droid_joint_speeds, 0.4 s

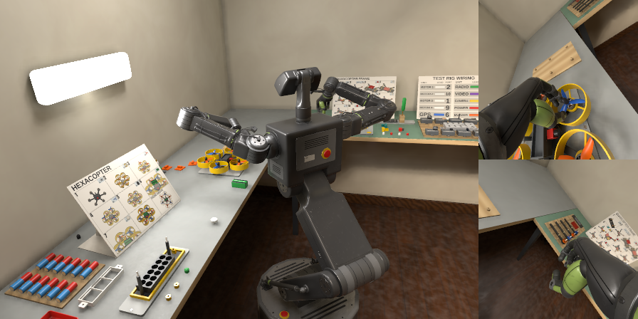R joints 93 86 -64 124 75 -93 54, 400 -393 1009, 1 0 -100, 94 -34 1, 11, tips 17 29 106, 18 65 108, 6 44 74, -10 40 66, -21 39 59. L joints 120 42 -126 122 -116 39 -120, 458 91 885, 5 -3 -100, -82 57 -6, 17, tips 15 -32 125, 23 -65 126, 7 -62 125, -10 -40 66, -21 -39 60. Torso joints 313. Base. Camera -1120 821 1590, 84 -38 -39, -44 -90 -8

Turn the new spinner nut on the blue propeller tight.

[0.00, 0.00, 0.00, 0.00, 0.00, 0.00, 0.00, 0.89, 0.000, 0.000, 0.000, 0.000, 0.000, 0.000, 0.000, 0.000, 0.000, 0.000, 0.000, 0.000, 0.000, 0.000, 0.000, -0.04, -0.08, 0.07, 0.08, -0.11, 0.10, 0.20, 0.85, 0.000, 0.000, 0.000, 0.001, 0.003, -0.001, 0.000, 0.000, 0.000, 0.000, 0.000, 0.000, 0.000, 0.000, 0.000, 0.000, 0.000, 0.000, 0.000]
